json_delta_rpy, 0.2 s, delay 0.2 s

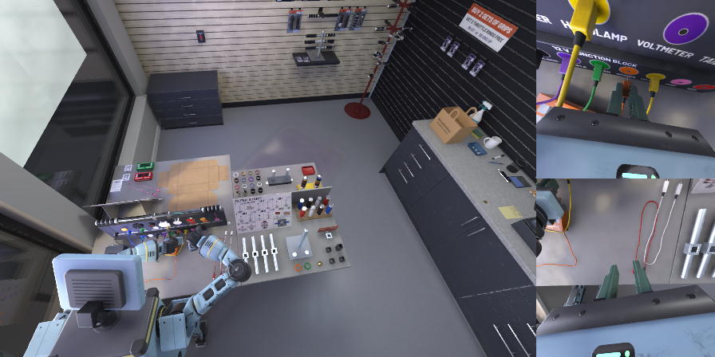R 412 -314 247, 7 2 -100, 20 -98 -1, 26. L 589 -102 51, 62 1 -78, 0 -100 -1, 12. Base. Camera -70 -601 1642, 56 -11 -82, -15 -99 3

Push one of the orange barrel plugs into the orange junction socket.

{"left": {"position": {"x": 8.0, "y": -0.3, "z": -0.2}, "grip": 0.00}}
